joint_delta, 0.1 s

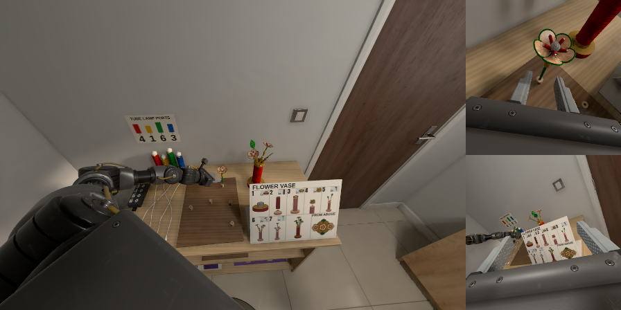R joints -5 71 12 101 -34 44 -100, 499 -427 453, 53 85 -7, 79 -52 -33, 110. L joints 21 62 -52 92 -11 -15 -113, 560 441 123, 73 -21 -65, -28 -96 0, 39. Torso joints 925. Base. Head 33 41. Camera 120 45 808, 63 41 -66, 54 -84 0

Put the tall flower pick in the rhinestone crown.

R499500501500500500500500 L531464497457480504489485 B500500500 E499500
